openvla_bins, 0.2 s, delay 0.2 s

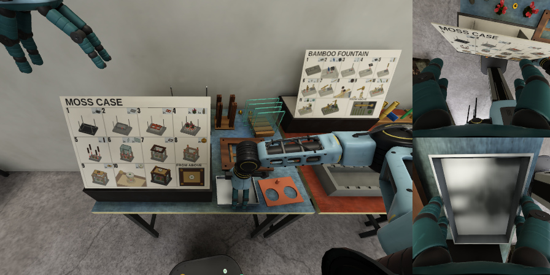R 117 201 596, 0 67 74, 1 74 -67, 112, tips 19 -66 131, 19 67 131, -19 67 131, -19 -66 131. L -276 -153 301, 0 67 74, 99 -11 10, 112, tips 19 66 131, 19 -66 131, -19 -66 131, -19 66 131. Base. Head -8 48. Camera 602, 0 -67 -74

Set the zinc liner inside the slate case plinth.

128 128 128 128 128 128 179 128 140 131 128 105 132 128 105 132 128 147 131 128 128 128 128 128 128 255 128 128 128 128 128 128 128 128 128 128 128 128 128 128 128 128 128
